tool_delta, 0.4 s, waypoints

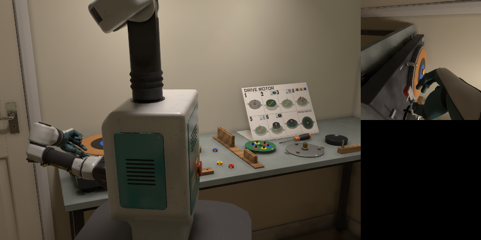R -383 557 1417, 72 62 30, -35 -4 93, 29, tips 15 25 124, 24 68 126, 6 69 125, -10 40 66, -21 39 60. Base. Camera 716, 0 29 96, 100 1 0

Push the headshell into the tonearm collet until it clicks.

R529487490502472497499t500500500m500500500r500500500l500500500 B500500500
